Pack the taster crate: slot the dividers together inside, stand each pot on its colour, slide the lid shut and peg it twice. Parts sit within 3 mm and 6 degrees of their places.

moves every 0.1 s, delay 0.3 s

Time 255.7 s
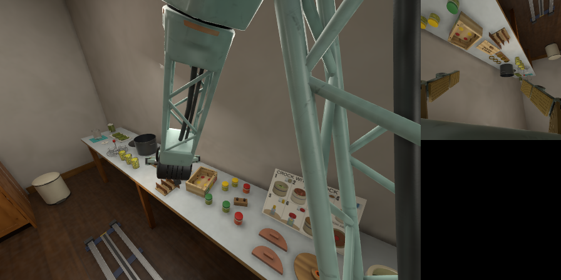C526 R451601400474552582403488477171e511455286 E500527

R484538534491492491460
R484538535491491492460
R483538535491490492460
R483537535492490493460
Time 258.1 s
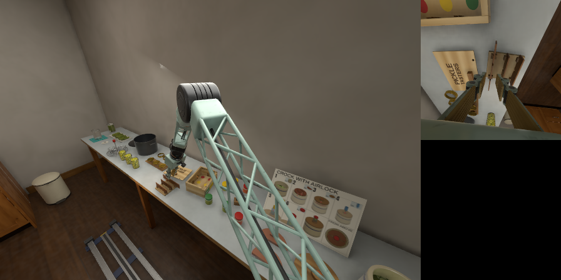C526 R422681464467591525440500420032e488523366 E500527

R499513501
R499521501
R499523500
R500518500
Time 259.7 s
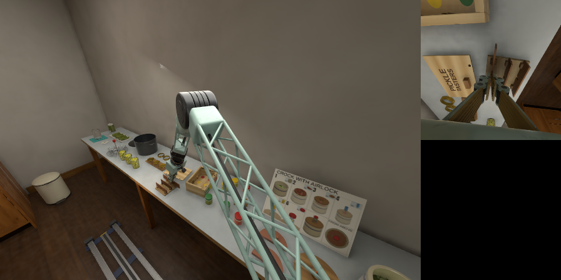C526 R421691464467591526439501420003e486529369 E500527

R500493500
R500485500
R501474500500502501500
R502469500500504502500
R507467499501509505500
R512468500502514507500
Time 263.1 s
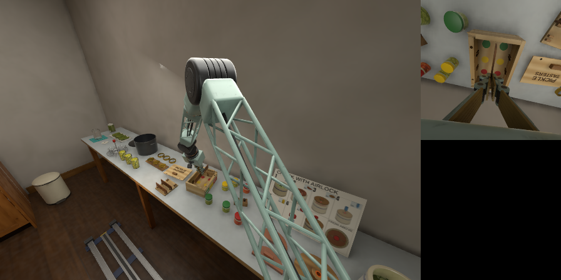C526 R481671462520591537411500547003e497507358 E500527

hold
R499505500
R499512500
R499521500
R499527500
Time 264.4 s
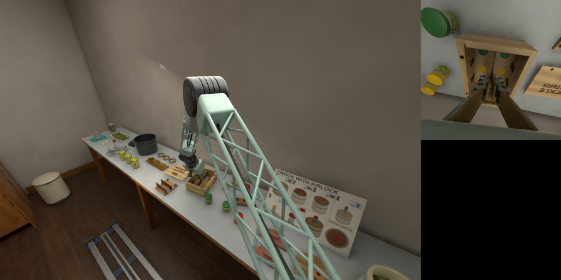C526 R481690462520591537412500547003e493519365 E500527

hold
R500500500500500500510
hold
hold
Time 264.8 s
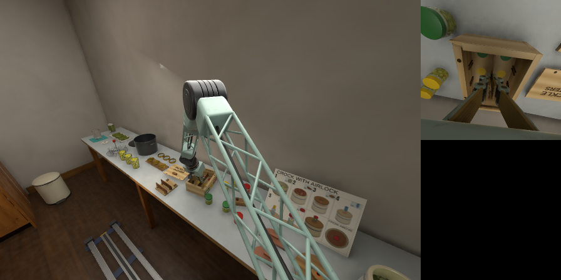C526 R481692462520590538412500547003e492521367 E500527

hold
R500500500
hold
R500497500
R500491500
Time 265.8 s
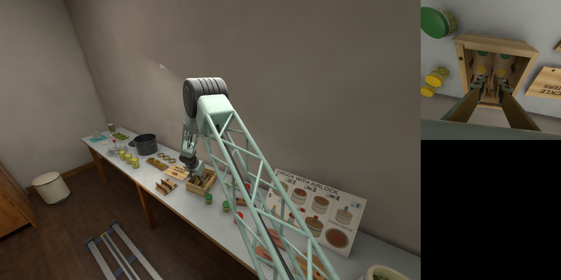C526 R481689462520590538411500546016e493518365 E500527

R476488499498515509500
R475492499497516510516
R476495499497516510500
R475497500497516510500
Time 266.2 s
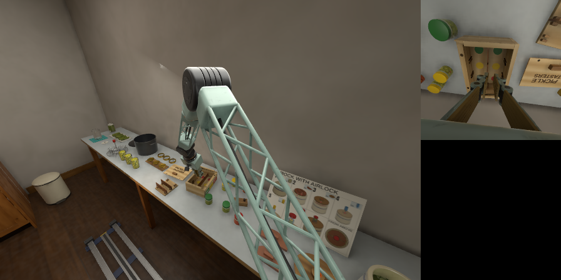C526 R476677462518592535417495555016e494512361 E500527

R475497500498516510500
R476497499498517511500
R475498499498517511500
R475499499498516511500
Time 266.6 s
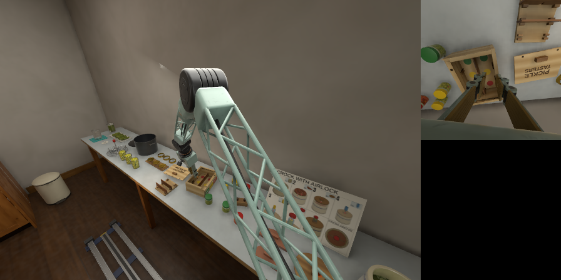C526 R465675461513595528433488573032e492513361 E500527

R475500499498516511500
R475500499498516511500
R475499500498516511500
R475499499497516511500
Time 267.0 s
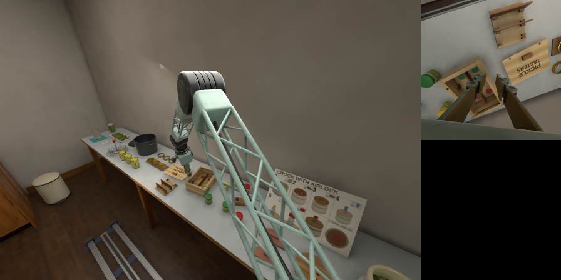C526 R455674461505597523455482587032e490515361 E500527

R475499499498516511500
R475500500498516511500
R475501499498516511500
R476501499498516511500
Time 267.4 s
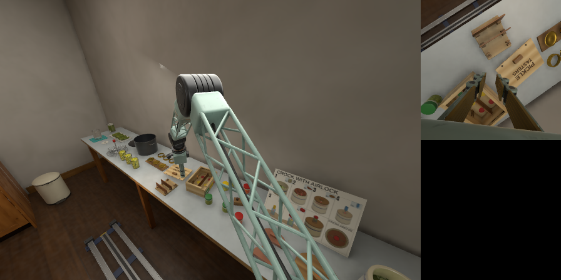C526 R444674461497598520480480596032e488517362 E500527

R475501499498516511500
R475502499498516511500
R475503499498516511500
R476503499498516511500
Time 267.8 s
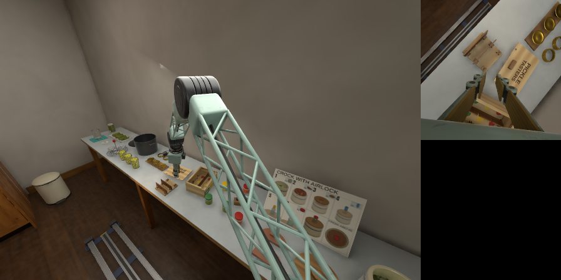C526 R434674461487597519506482598032e487518362 E500527

R476504500498516511500
R476506500498516511500
R476506499498516511500
R477507499498514510500
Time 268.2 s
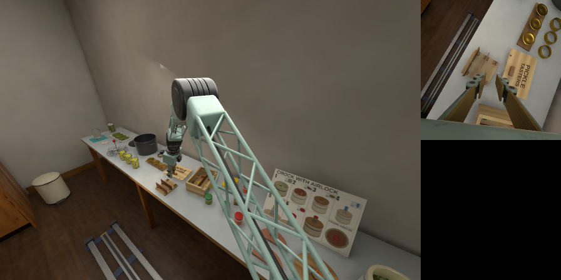C526 R424674460478595521532487594032e485519362 E500527

R479509499499512509500
R483510499499509506500
R488508499500505504500
R492504500
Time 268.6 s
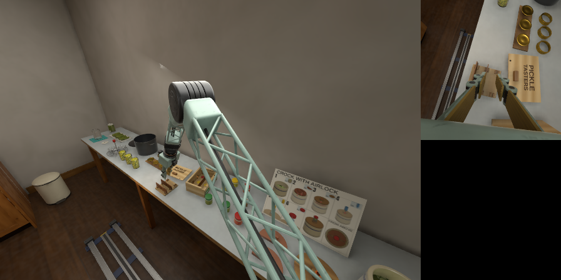C526 R414677460470592524553496584032e482522362 E500527

hold
R499500500
hold
hold
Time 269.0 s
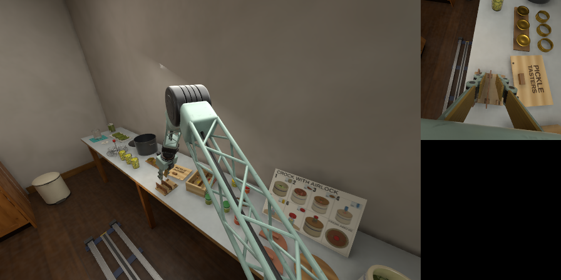C526 R408680460467591526561500579032e480524362 E500527

hold
R500506500
R500513500
R499522500
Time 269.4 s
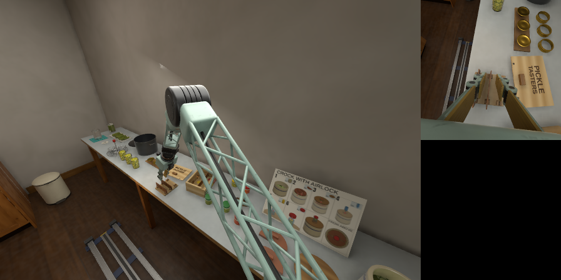C526 R408680460466591526561500579032e480524362 E500527

R500524500
R500521500
R500514500500500500500
hold
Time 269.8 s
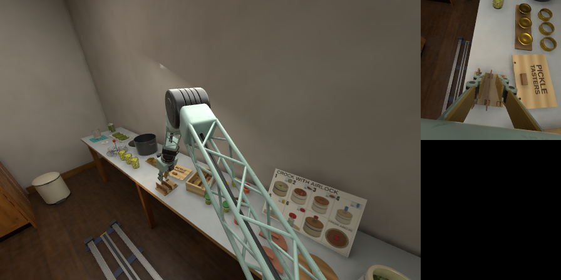C526 R408685460466591526561500580032e479527364 E500527

R500503500
R500500500500500500468
R500500500
hold
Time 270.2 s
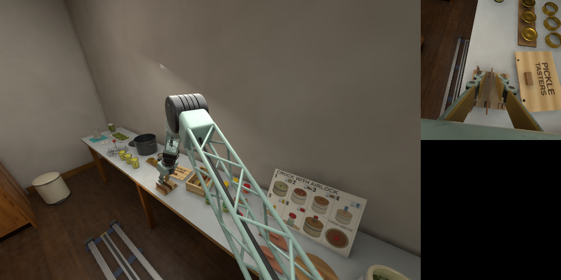C526 R408692460466591526560500580032e478531366 E500527

hold
hold
hold
hold
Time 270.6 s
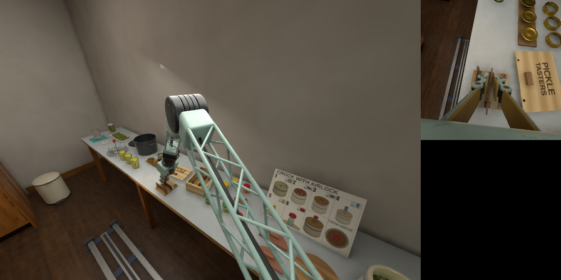C526 R408692460466591526560500580005e478532366 E500527

hold
R500495500
R500488500
R501478500
R503472500
R512466500499498500500
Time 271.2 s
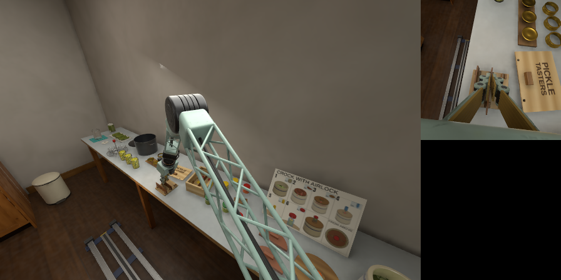C526 R408691460466591526560500580003e478531366 E500527

R523466499499497500500
R536471500499496500500
R545478500499496500500
R550485501499496500500
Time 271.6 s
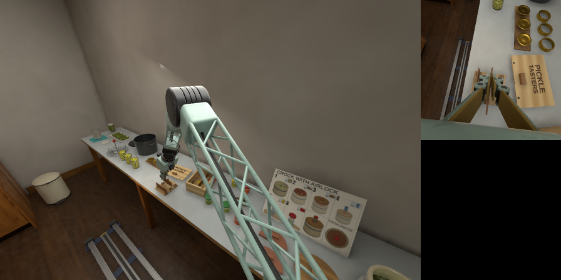C526 R410680460466591526560500580003e481524363 E500527

R552489500499496500500
R554494500499496499500
R554496500499496499500
R553498500499496499500
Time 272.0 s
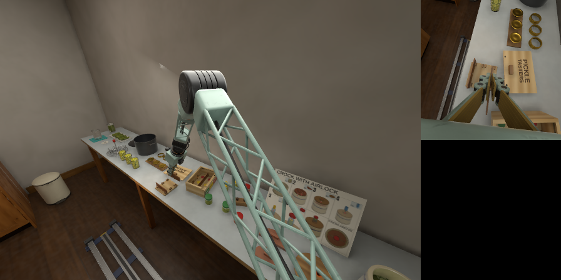C526 R426670460464590524556500583003e493513361 E500527

R552499500499496499500
R550501499499497499500
R546502500499497499500
R537505500
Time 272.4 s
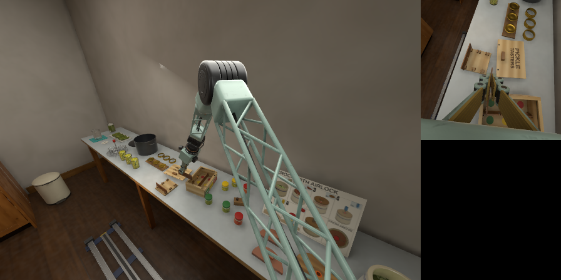C526 R448668460463590522551500586003e507508363 E500527

R528507500499498499500
R518507499
R511506500
R505503500
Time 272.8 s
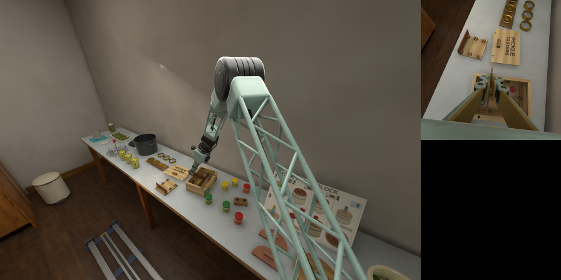C526 R467669459462590520547500588003e518506364 E500527

hold
hold
hold
hold
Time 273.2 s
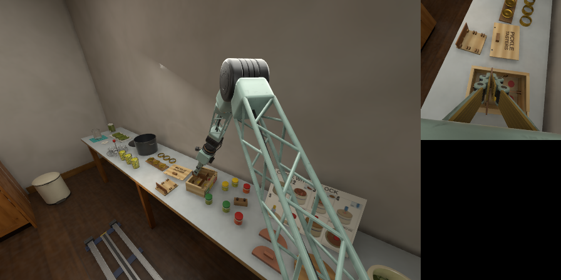C526 R473671459462591519546501589003e522507366 E500527

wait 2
R500506501501500500500
R500512501
R499521501
R500526500
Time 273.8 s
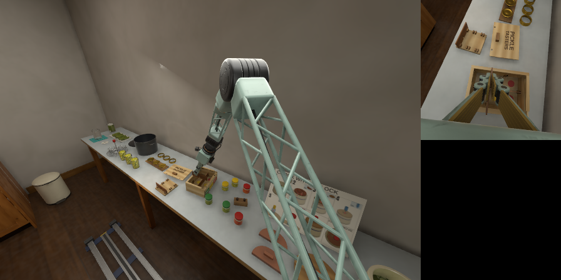C526 R473671459463591519546500589003e521507366 E500527

R500531500
R500531500
R500527500
R500523500
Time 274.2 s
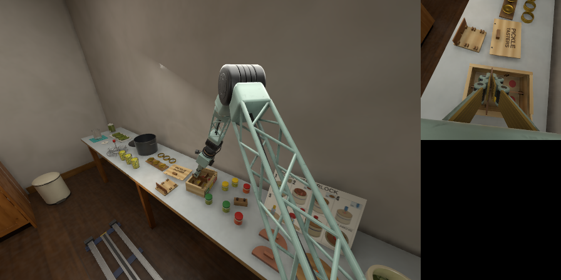C526 R472678460463591520546500589003e520511369 E500527

R500516500
R500511499
R500505499
hold
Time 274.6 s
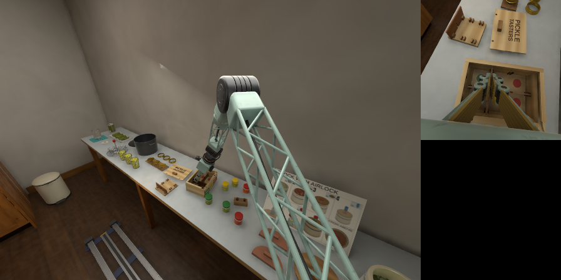C526 R472690460462591520546500589003e519519374 E500527

hold
R500501500500500500510
hold
hold
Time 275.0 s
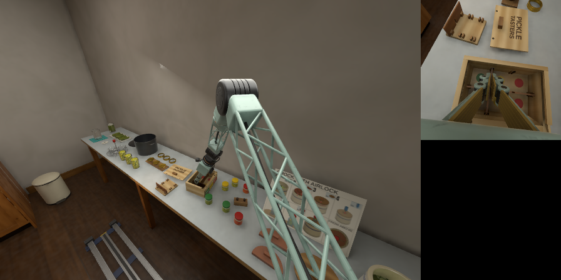C526 R472693460463591520546499589003e519520375 E500527

hold
R500496500
R500491500
R500482500
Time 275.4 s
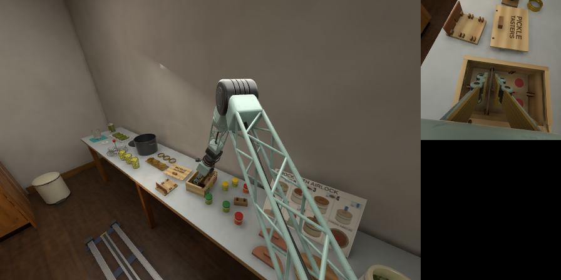C526 R472693459463591520546499589016e519521375 E500527

R500473500
R498468500
R494468499
R484474498
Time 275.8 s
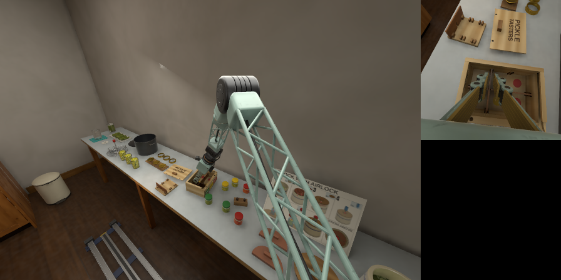C526 R472688460462590520546499589016e519518373 E500527

R469482496499502500500
R456489495499503500500
R449494493500503500500
R447496493500503500516
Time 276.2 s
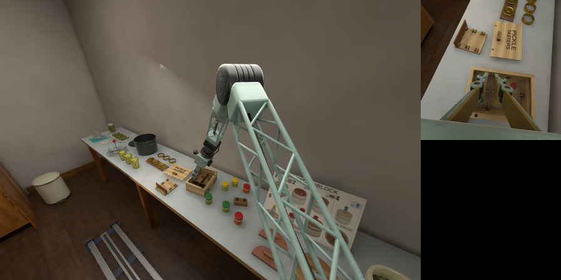C526 R468676459463590520547499588016e519510368 E500527

R446498493500504500500
R446500494500504500500
R447501494501504501500
R447502494501504501500
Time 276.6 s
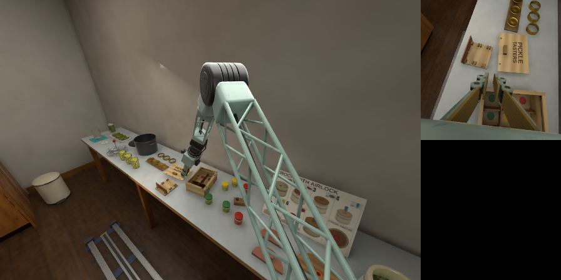C526 R447673457464591521551500586016e507509364 E500527

R447504493501504501500
R448506493500503501500
R452509494500503501500
R459511496501503501500
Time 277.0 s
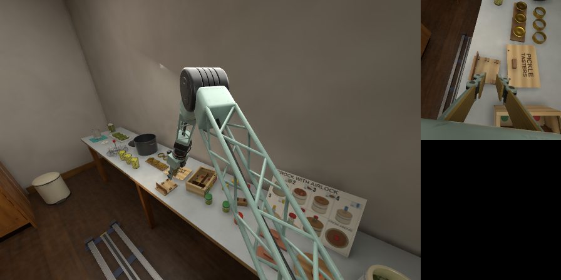C526 R425674454466591523556500583032e492512360 E500527

R467510496
R477509497501501501500
R486507499
R493504499
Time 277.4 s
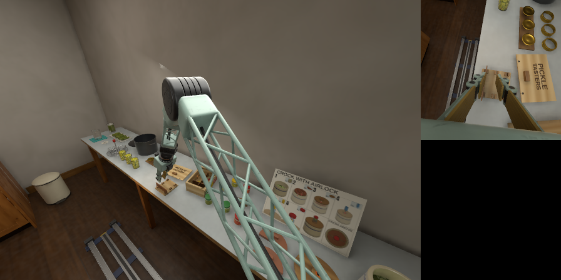C526 R407678452467591525560500580032e480518358 E500527

R498502499
hold
hold
hold
